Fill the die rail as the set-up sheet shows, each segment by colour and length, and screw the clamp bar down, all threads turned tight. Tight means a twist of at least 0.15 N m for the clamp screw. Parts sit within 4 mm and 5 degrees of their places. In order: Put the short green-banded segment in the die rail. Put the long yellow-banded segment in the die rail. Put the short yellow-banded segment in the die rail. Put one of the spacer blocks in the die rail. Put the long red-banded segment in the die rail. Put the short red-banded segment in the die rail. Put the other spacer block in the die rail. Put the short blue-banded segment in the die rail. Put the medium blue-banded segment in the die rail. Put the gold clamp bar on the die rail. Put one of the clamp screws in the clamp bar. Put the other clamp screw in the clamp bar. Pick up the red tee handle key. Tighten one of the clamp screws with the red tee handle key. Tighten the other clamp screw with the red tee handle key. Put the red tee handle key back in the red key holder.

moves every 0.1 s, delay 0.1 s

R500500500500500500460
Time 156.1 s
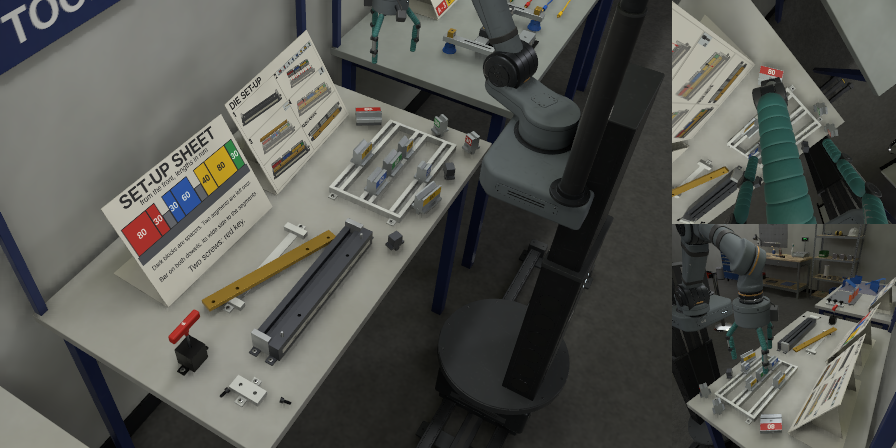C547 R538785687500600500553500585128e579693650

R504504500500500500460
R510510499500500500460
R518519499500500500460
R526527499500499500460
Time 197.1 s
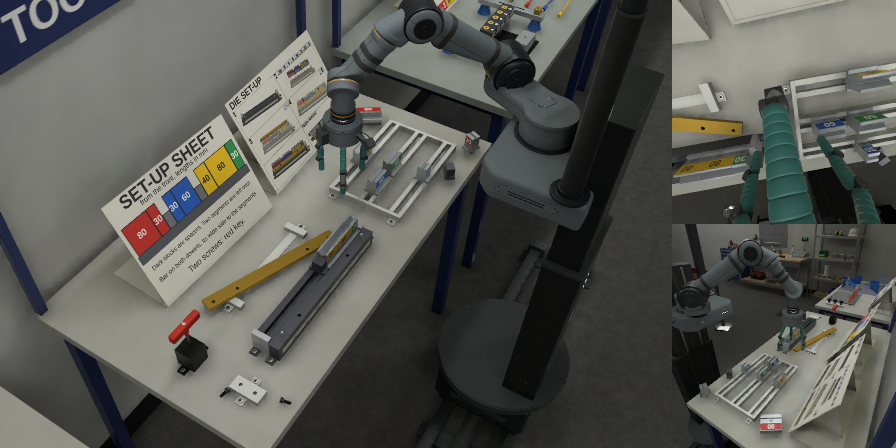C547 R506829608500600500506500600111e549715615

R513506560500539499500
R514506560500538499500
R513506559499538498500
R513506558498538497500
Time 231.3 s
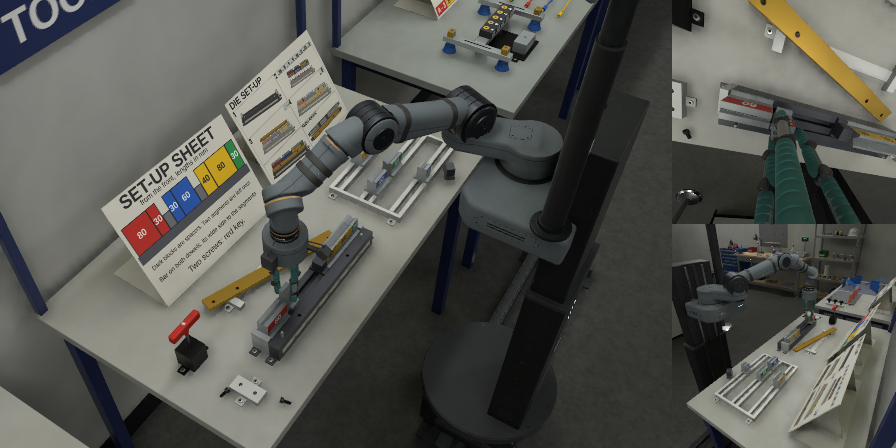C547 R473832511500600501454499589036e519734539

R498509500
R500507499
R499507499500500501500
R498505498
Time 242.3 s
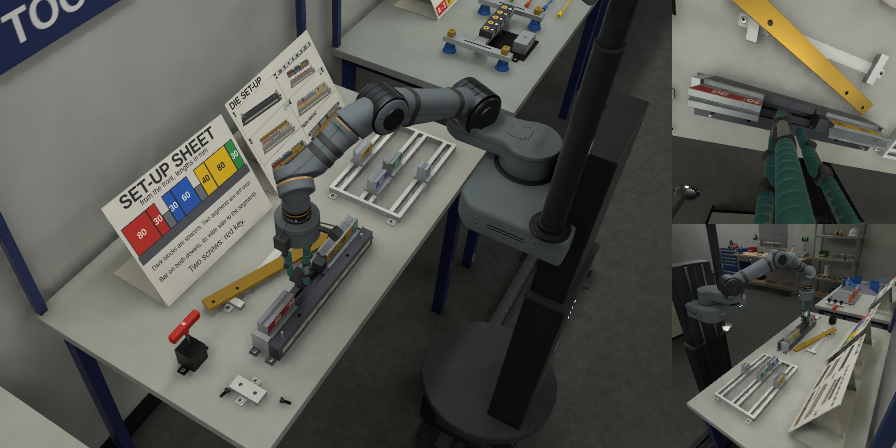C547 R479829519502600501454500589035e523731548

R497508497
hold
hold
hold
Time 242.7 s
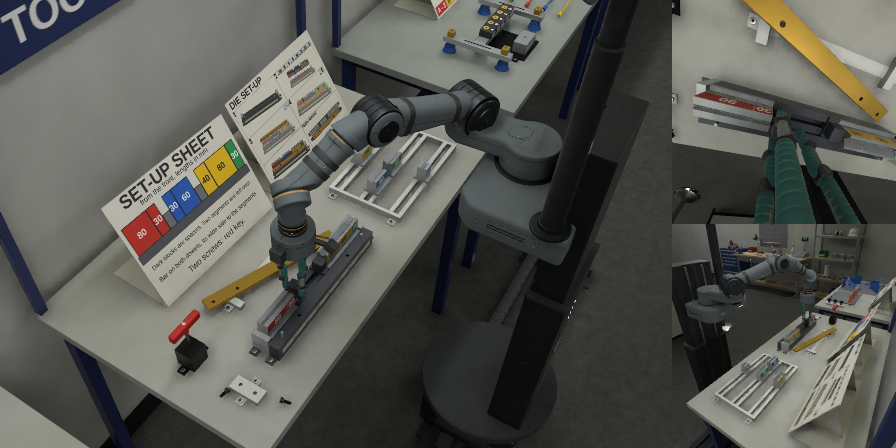C547 R477834517500600500454500589035e522735546

R500500500
R500503500
R499507500
R498510500
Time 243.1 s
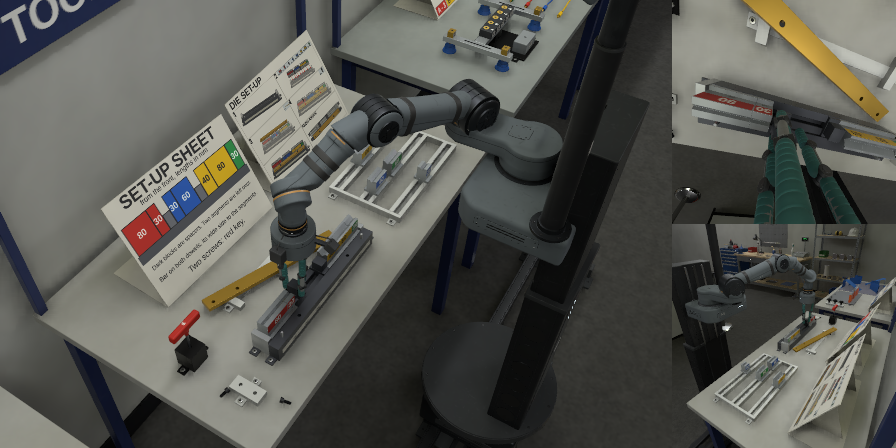C547 R477835517501600500454500589035e521735546

R498510500
R499508500
R500507499
R500507498
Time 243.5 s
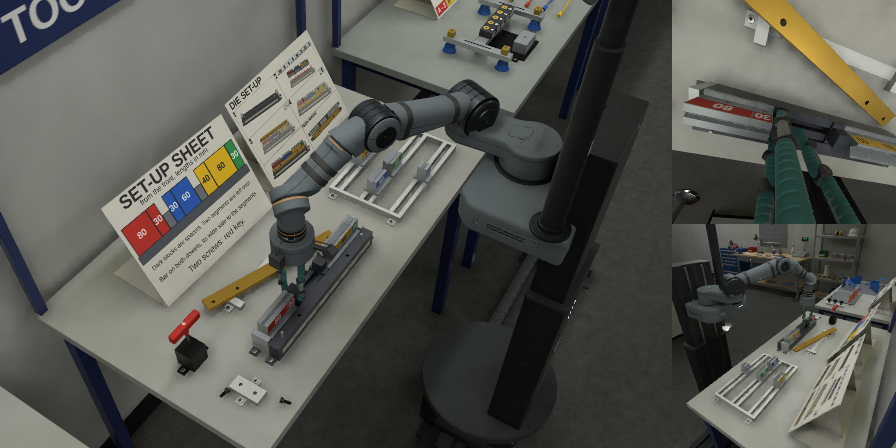C547 R476839517500600500454500589035e520738545

R499503496
R499500495
R500499497
hold
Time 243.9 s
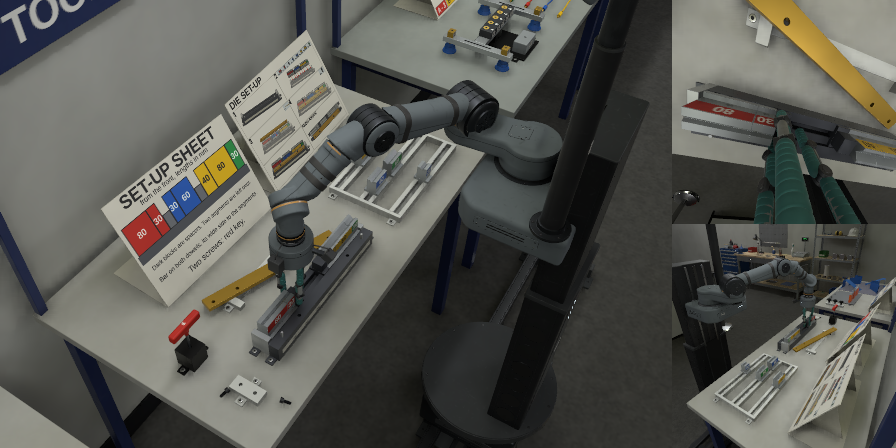C547 R476841516500600500454500589035e520740544

hold
R501500499500500500511
hold
hold
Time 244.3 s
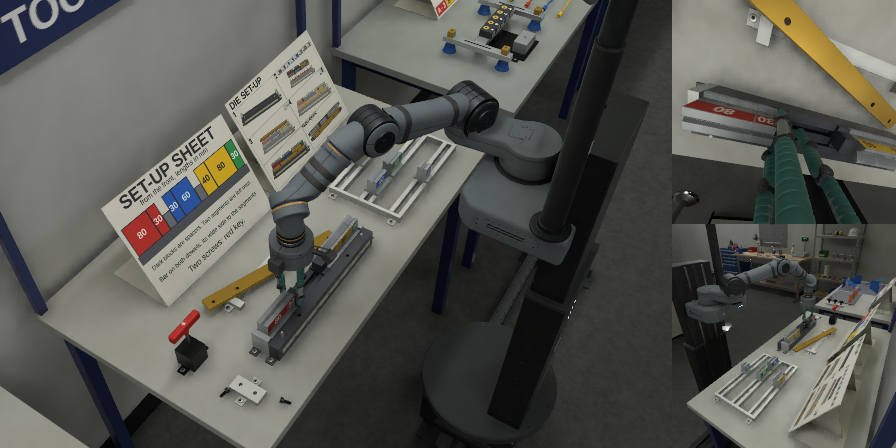C547 R476841515500600500454500589041e520740544

hold
hold
hold
hold
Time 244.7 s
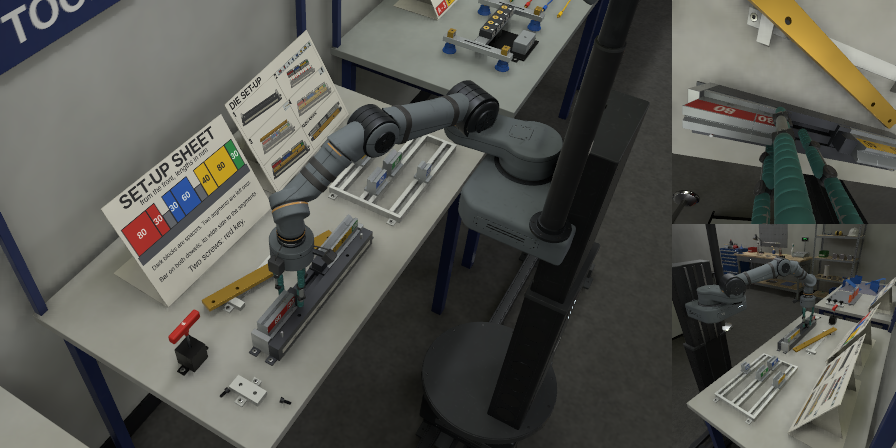C547 R476841515500600500454500589047e520740544

R500490500
R500478500
R501465502
R505459507500500499507
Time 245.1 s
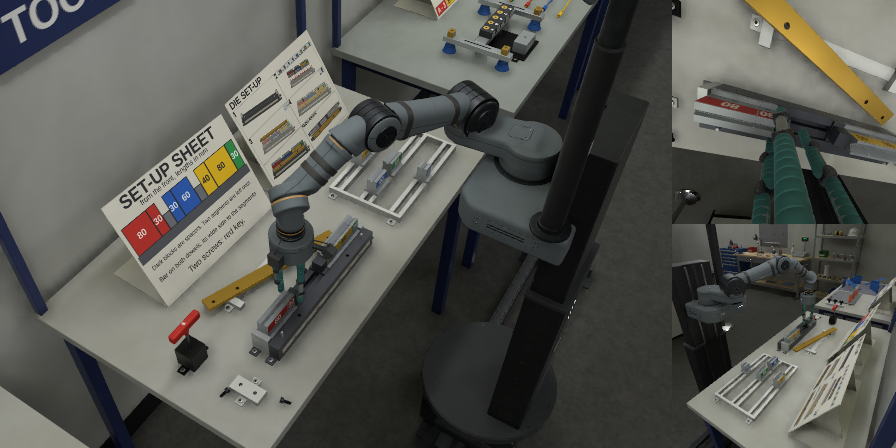C547 R476835516500600500454500589047e520737544

R514468522
R523483538
R528493548
R531499552
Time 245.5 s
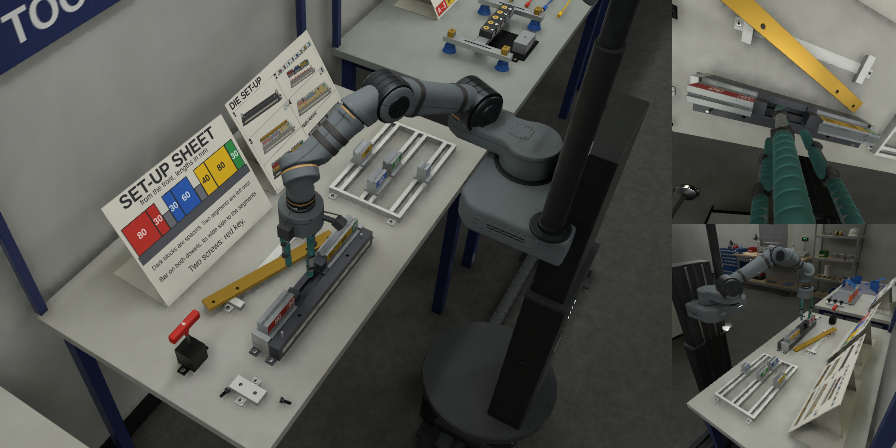C547 R483823527500600500454500589054e527724553

R532503551
R532504551
R531503552
R531503552
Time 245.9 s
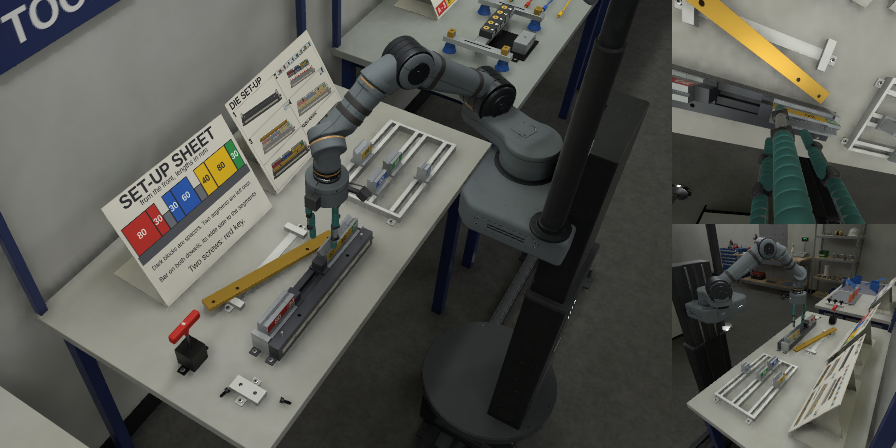C547 R497824550500600500454500589054e538715569

R531503551
R531503551
R531503551501500500500
R531503551
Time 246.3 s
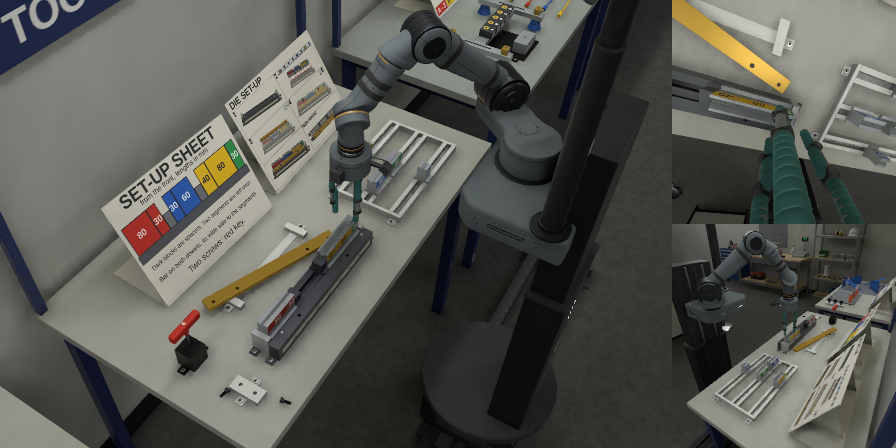C547 R511825573500600500454500589054e548709584

R532503552
R531503552500500499500
R531503552
R532503551
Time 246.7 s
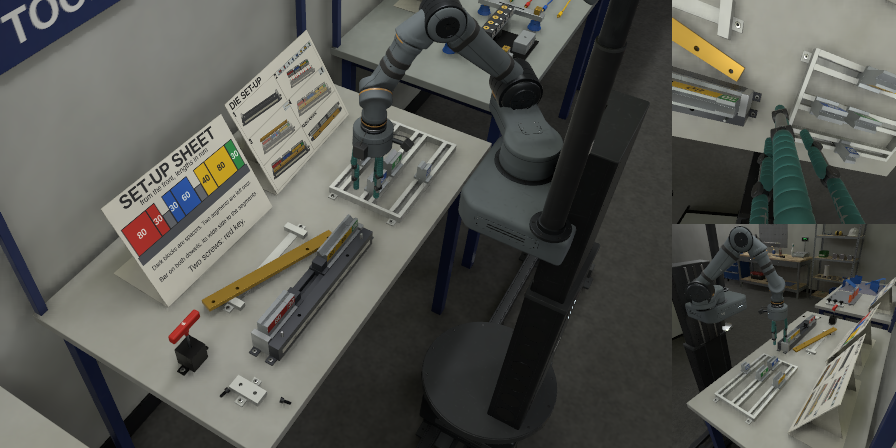C547 R525827596499600500453500588054e558705597

R535503548
R539503545
R544503541
R547503536
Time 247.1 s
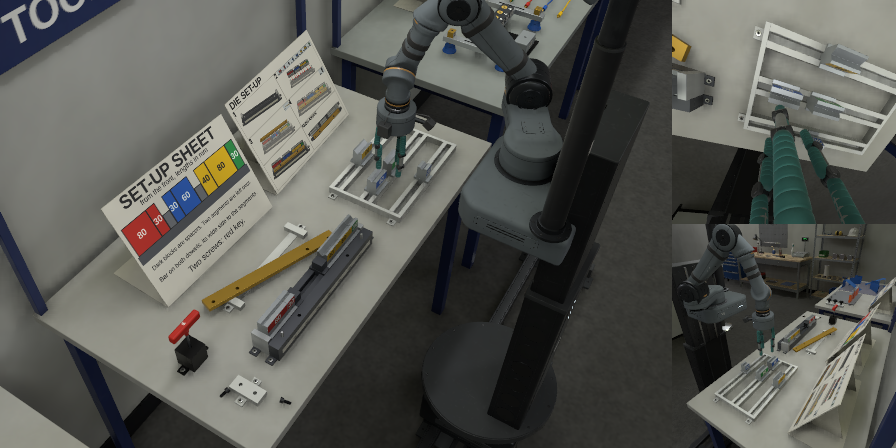C547 R542828617499600499453500588054e568702611

R545502528
R540501521
R531501513
R520501507
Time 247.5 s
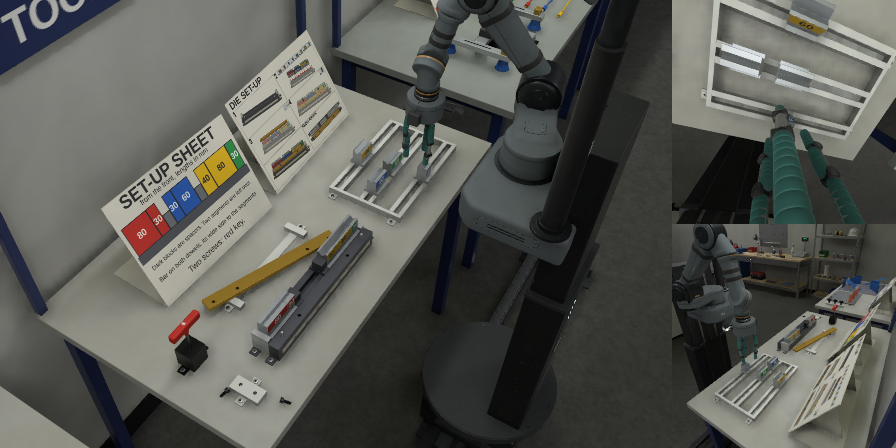C547 R561829628499600500453500588054e581700619

R509501503
hold
R500500500e509504497
hold
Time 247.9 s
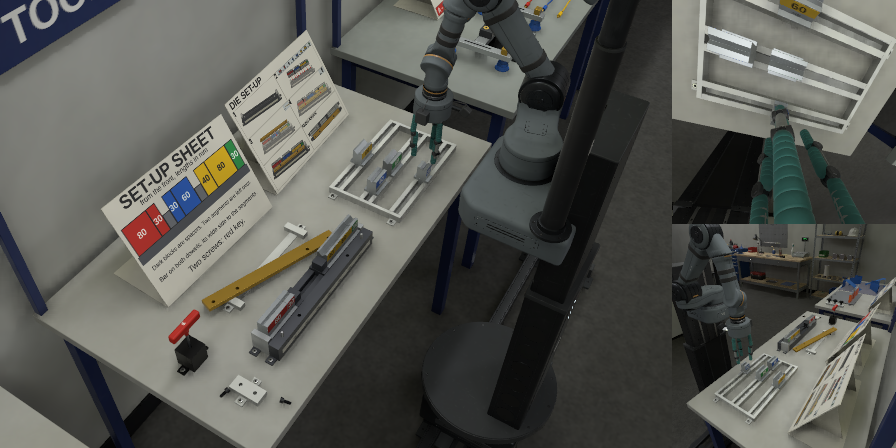C547 R564829629500600500453500588054e584700621

hold
hold
hold
hold
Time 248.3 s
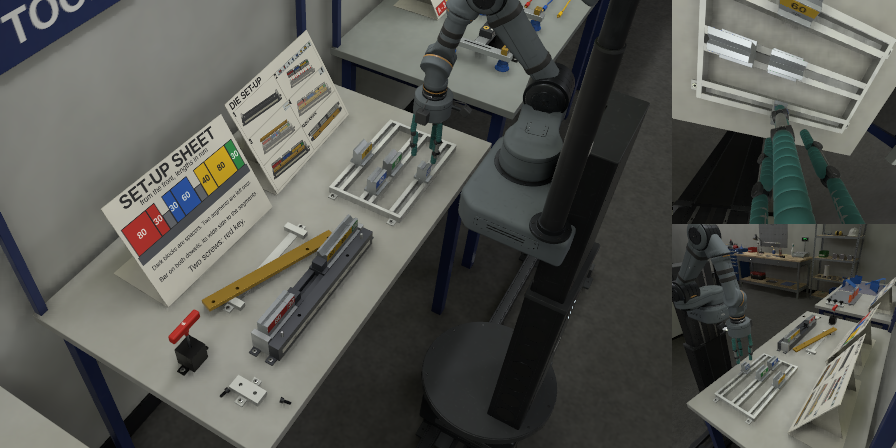C547 R565829629500600500453500588054e586701620

R500509499e489505506
R500519499
R500523499
R501521499500499500500
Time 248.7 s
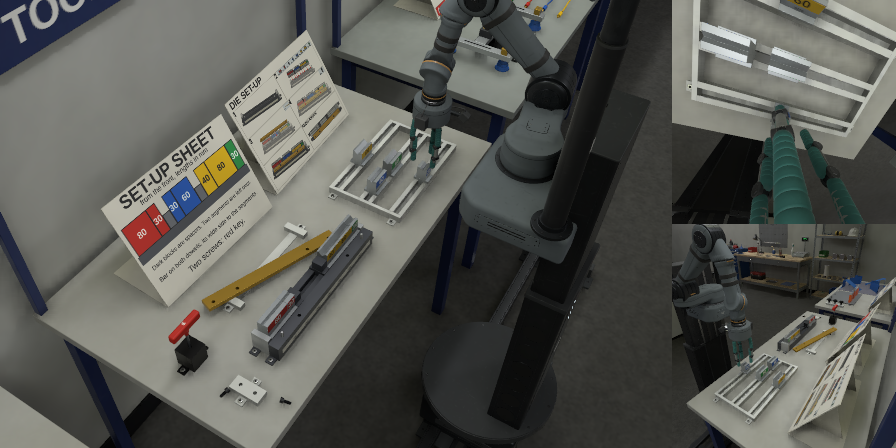C547 R565835629500600500453500589054e582703622

R501518500
R500515500
R499508500
hold
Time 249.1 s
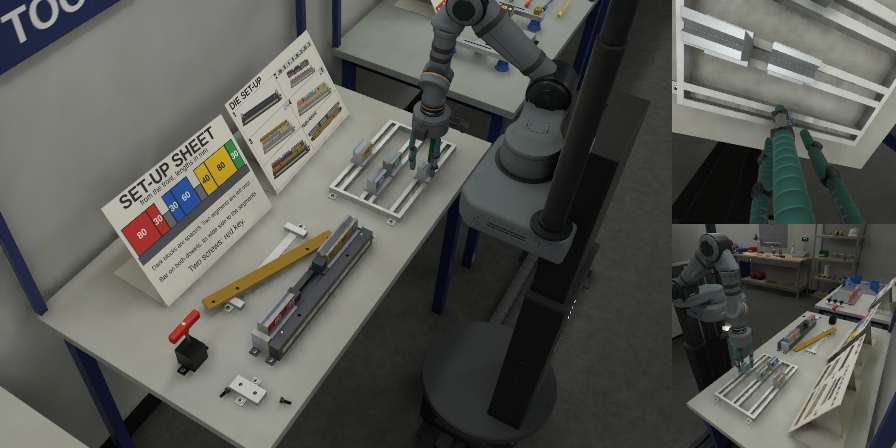C547 R565842629500600500453500588054e576710624

hold
R501500500500500500472
hold
hold
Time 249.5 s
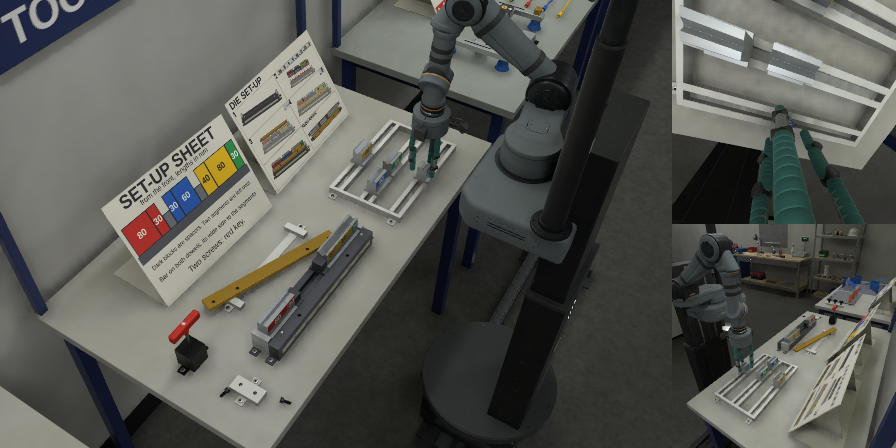C547 R565842629500600500453500588051e576711624

hold
hold
hold
hold
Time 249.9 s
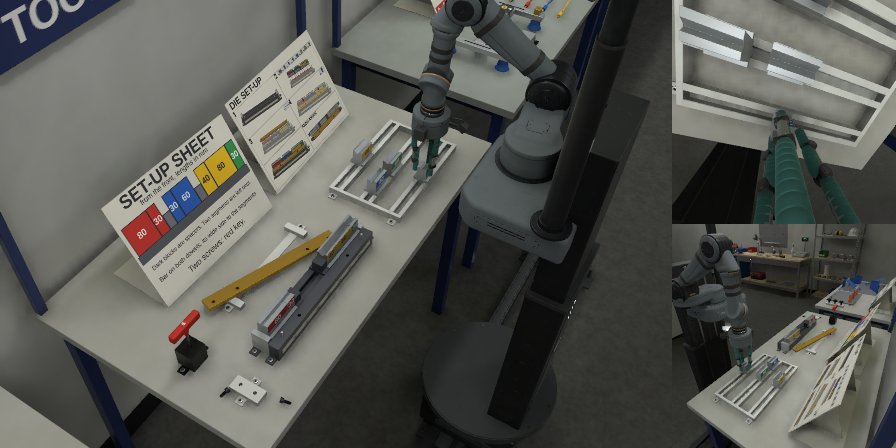C547 R565842629500600500453500588036e576711624

hold
hold
hold
R500489500
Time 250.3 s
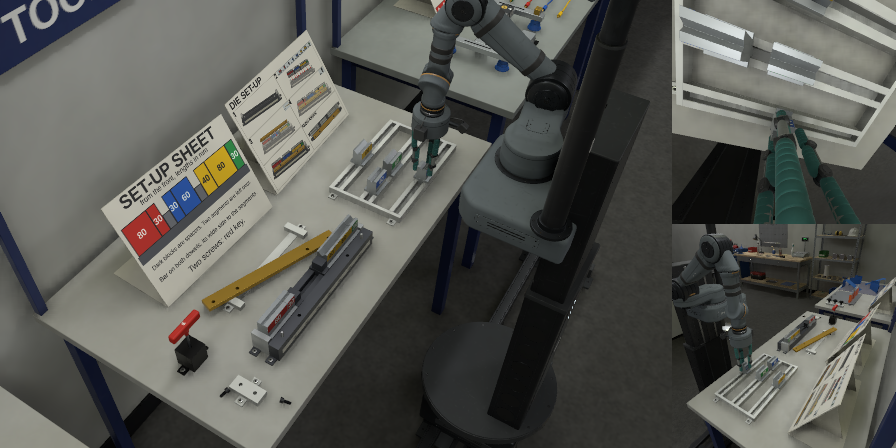C547 R565842629500600500453500588036e576711624

R500477500
R500462500
R498452498
R484452495
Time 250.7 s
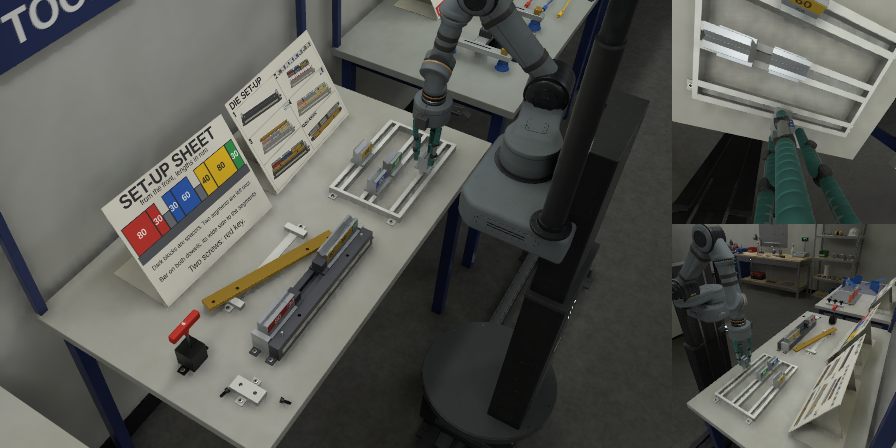C547 R565830629500600500453500588035e582703621

R469462490
R454479483
R446494475
R450499465
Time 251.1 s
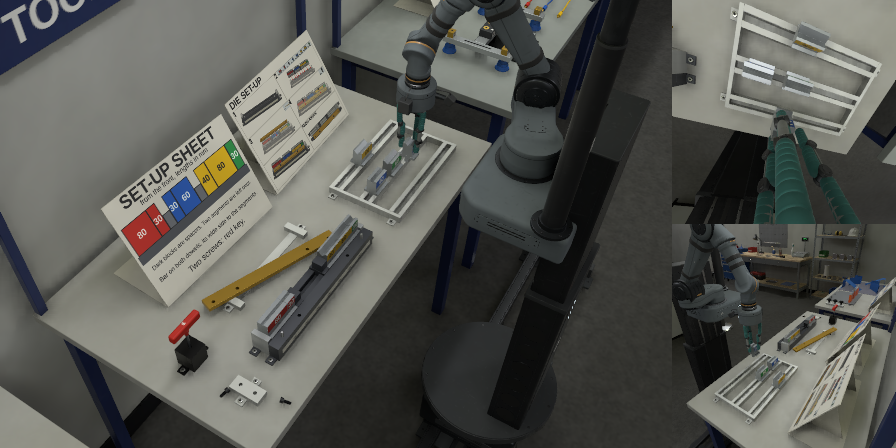C547 R549817623501600500453501588035e584694615

R458499456e474508478
R465499450
R468499447
R467499447
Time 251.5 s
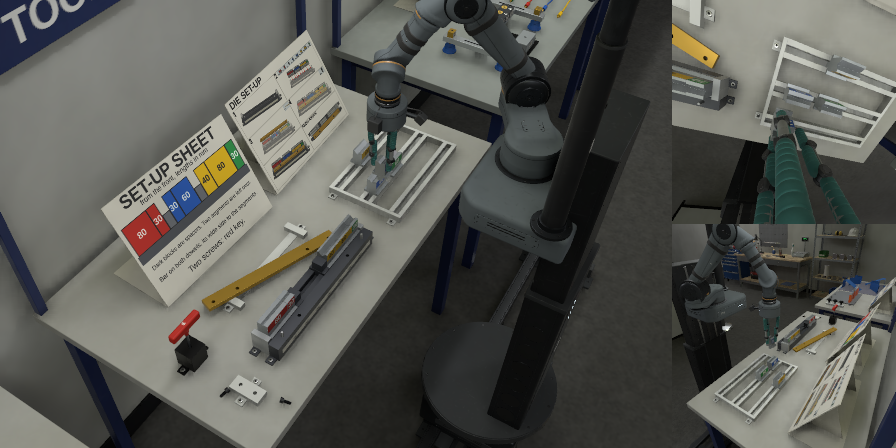C547 R531817604501600501453500588035e570698605

R467500447
R468500447
R469499447
R468499447
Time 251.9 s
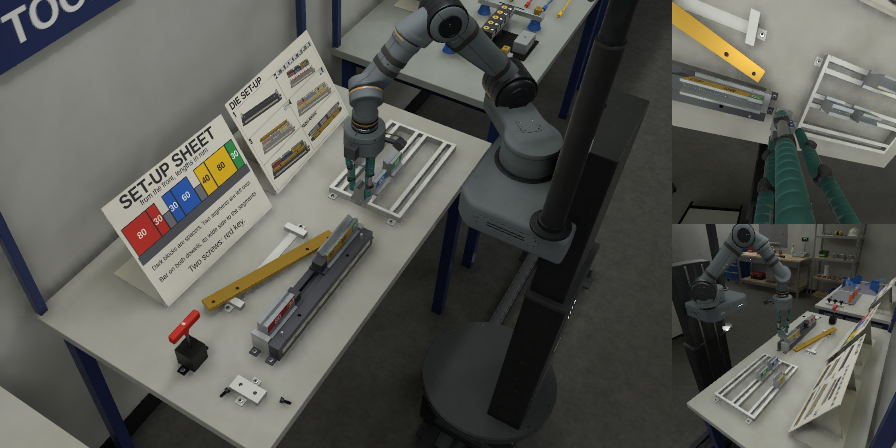C547 R517817580501600501453500588035e558701592

R467499448
R467500448
R468499447
R469499448e476518467
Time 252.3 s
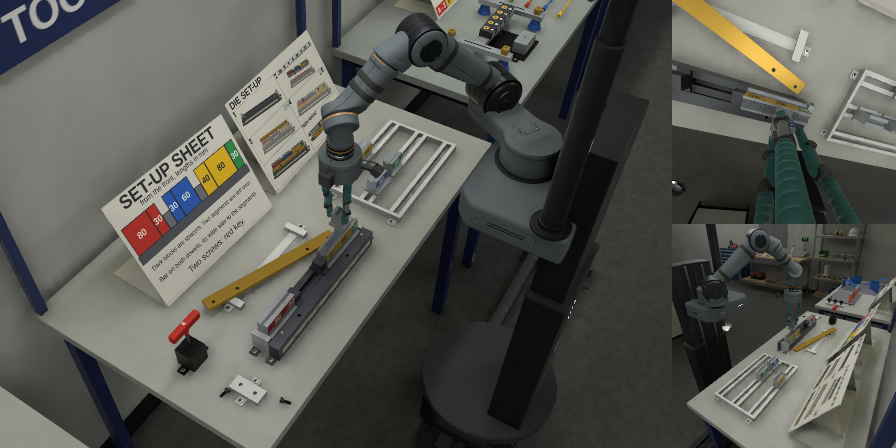C547 R502818557501600501453500588035e545707578

R469500448e476520466
R470505450499500501500e476523467
R471511454
R476519463
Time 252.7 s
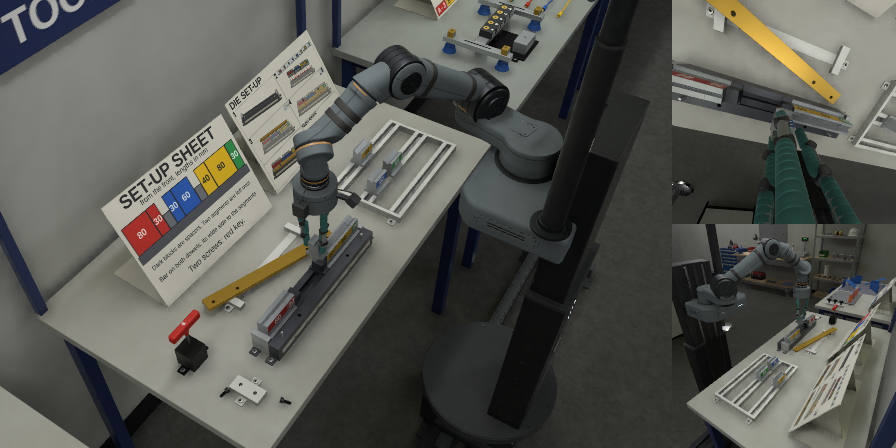C547 R488819534502600501453500588035e533716562

R482523472
R489521483
R493515491
R497507497
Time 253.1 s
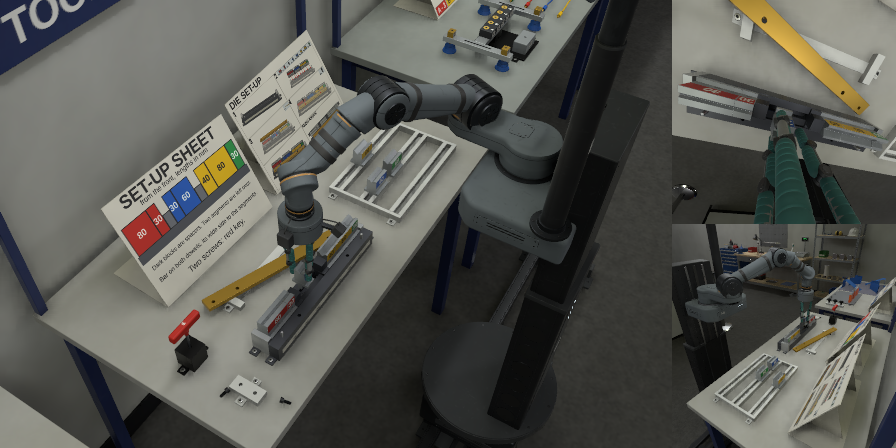C547 R481829523501600500453500588035e525727551

hold
hold
hold
R499505500
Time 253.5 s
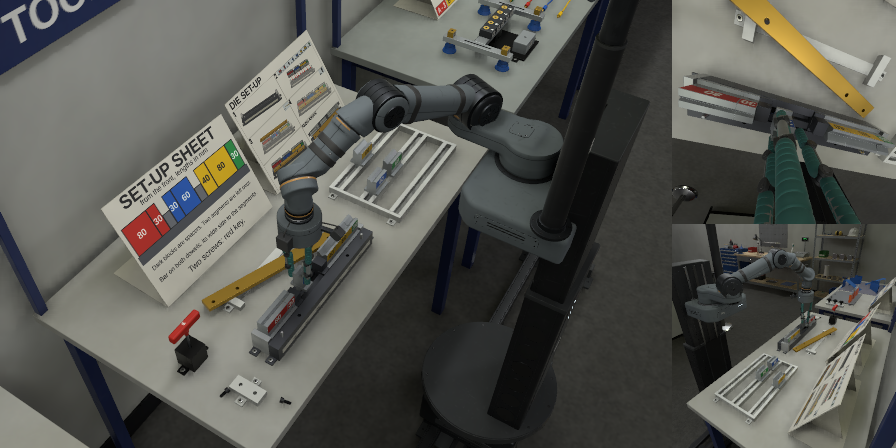C547 R481830523500600500453500588035e524729551

R497511499
R497511499
R498508499
R500508499
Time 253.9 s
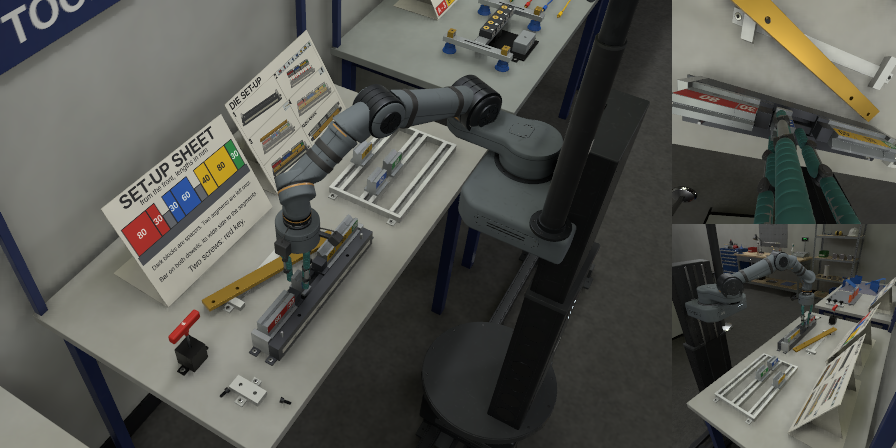C547 R479835522501600500453500588035e523732550

R500507499
R499504497
R497501496
R498499497
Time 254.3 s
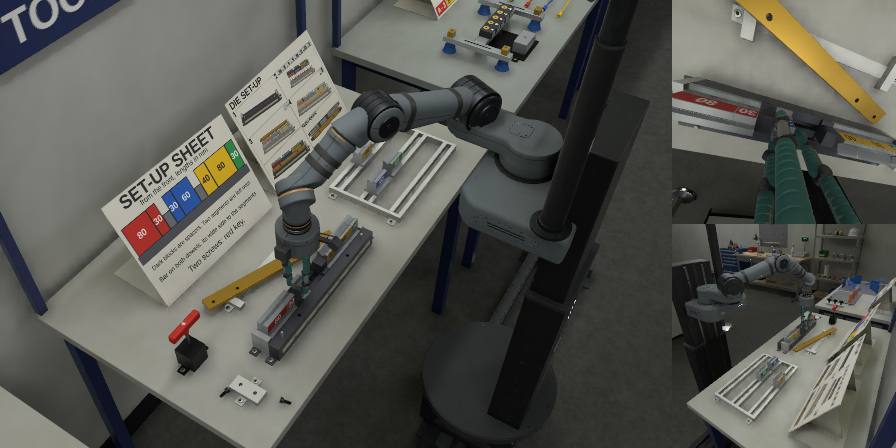C547 R479838521501600500453500588035e522734549

hold
hold
R499500499500500500511
hold
hold
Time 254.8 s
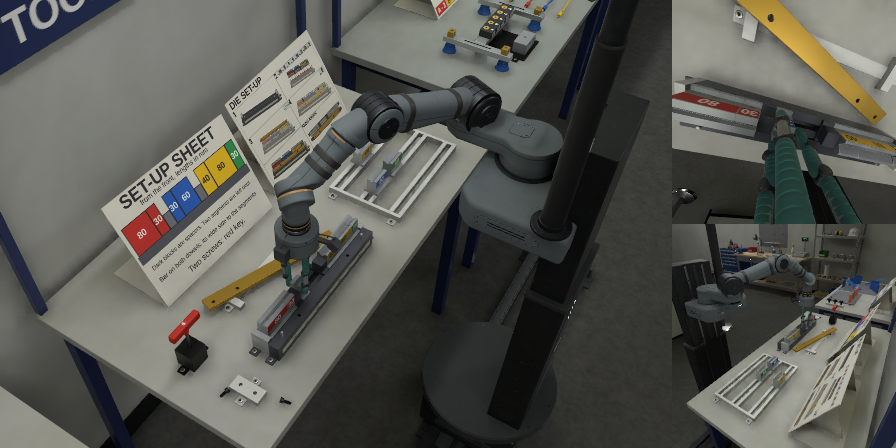C547 R479838521500600500453500588038e522734548

hold
hold
hold
hold
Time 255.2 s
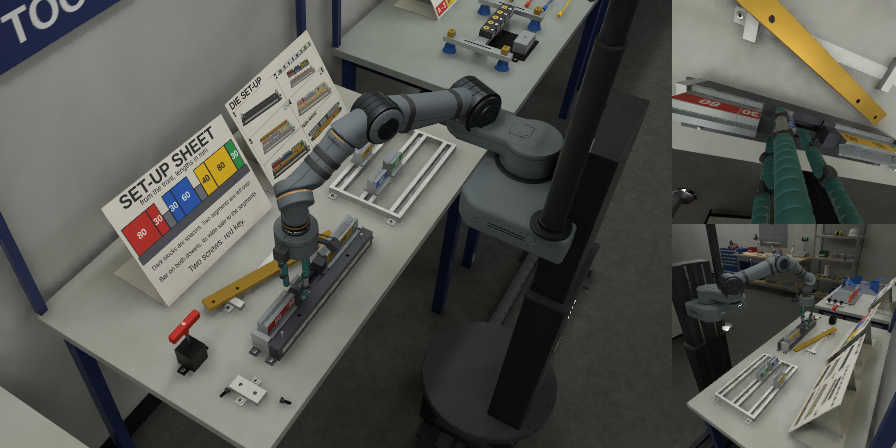C547 R479838521501600500453500588047e522735548

R500490500
R501479501500500500515
R503469505500501500500
R506465512500502500500
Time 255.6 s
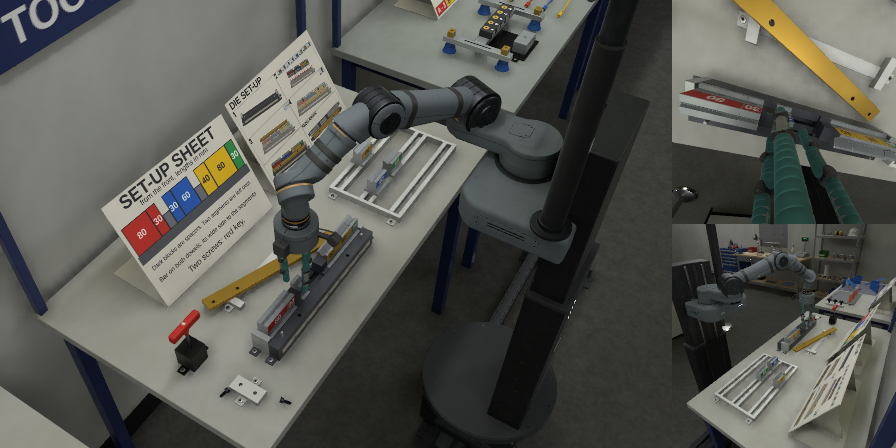C547 R479832521500600500453500588048e522731549

R514475529500504500500
R524490544500507500500
R528499552500508500500
R529503553500508499500
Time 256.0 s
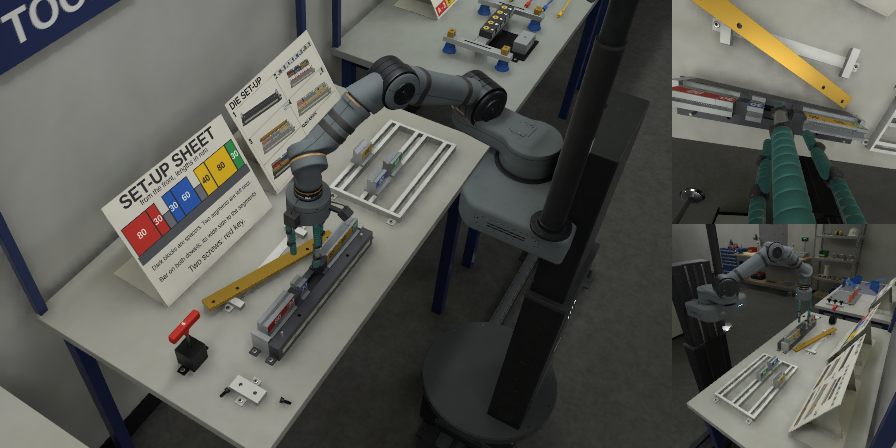C547 R487823536499600500460500592062e530720559

R528504553501508499500e521490535
R528504552501508499500
R529504553500508499500
R528504553500508499500
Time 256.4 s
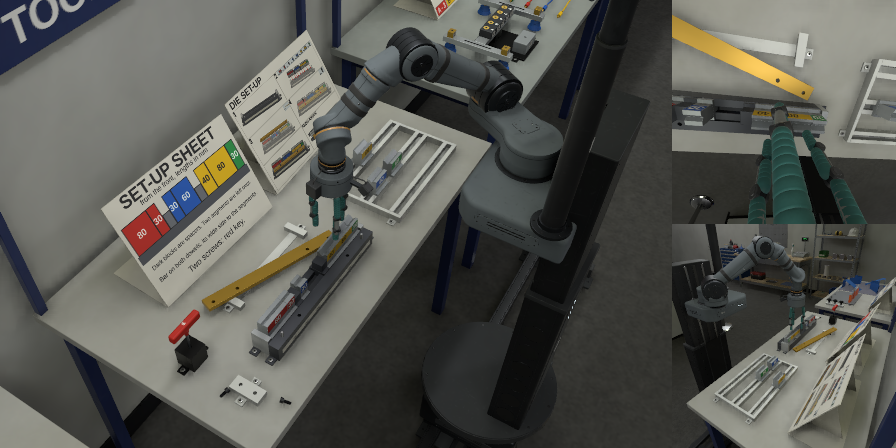C547 R499825559499600500472500596062e541714575

R527504553500509499500
R528504553500509499500
R529504553500508499500
R528503553500508499500
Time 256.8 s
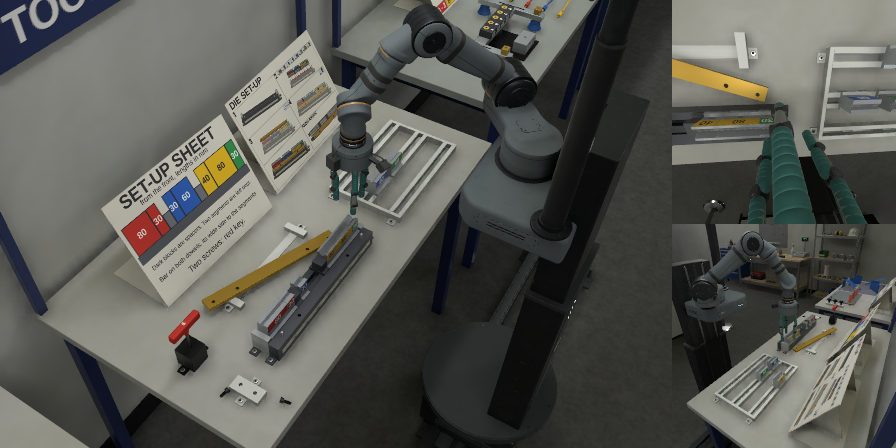C547 R512826583499600500485500599062e550709590

R528504554500508499500
R528504553501508499500
R526504548501508499500e518499528
R522503541500507500500e518500525
